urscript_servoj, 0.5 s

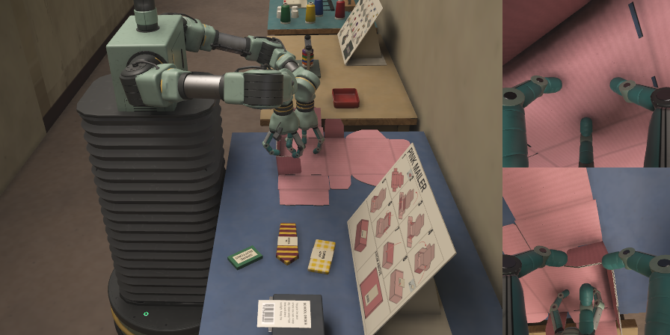R joints 100 27 -115 117 -116 77 111, 431 -93 97, 6 5 -100, -73 69 -2, 46, tips 0 -34 136, 25 15 133, -26 15 133. L joints 69 22 -83 93 -144 108 125, 491 76 15, 0 -1 -100, 1 100 -1, 68, tips 0 42 144, 36 -21 144, -36 -21 144. Torso joints 344. Base. Camera 433 -1546 980, -7 84 -54, 100 6 -4
servoj([1.7536, 0.4760, -2.0046, 2.0419, -2.0303, 1.3458, 1.9396]) # right
rq_move(172) # right
set_thumb([0.000, -0.034, 0.136]) # right
set_index([0.025, 0.015, 0.133]) # right
set_middle([-0.026, 0.015, 0.133]) # right
servoj([1.1986, 0.3917, -1.4528, 1.6274, -2.5195, 1.8856, 2.1776]) # left
rq_move(133) # left
set_thumb([0.000, 0.042, 0.144]) # left
set_index([0.036, -0.021, 0.144]) # left
set_middle([-0.036, -0.021, 0.144]) # left
set_torso([0.344])
set_base([0.000, 0.000, 0.0000])

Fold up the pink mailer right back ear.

servoj([1.7016, 0.5868, -1.9443, 1.9345, -1.9402, 1.3468, 2.1137]) # right
rq_move(175) # right
set_thumb([0.000, -0.030, 0.133]) # right
set_index([0.026, 0.016, 0.132]) # right
set_middle([-0.026, 0.015, 0.132]) # right
servoj([1.1689, 0.3929, -1.4553, 1.6118, -2.5299, 1.8595, 2.1833]) # left
rq_move(125) # left
set_thumb([0.000, 0.044, 0.145]) # left
set_index([0.033, -0.024, 0.145]) # left
set_middle([-0.042, -0.024, 0.146]) # left
set_base([0.000, 0.000, -0.0001])
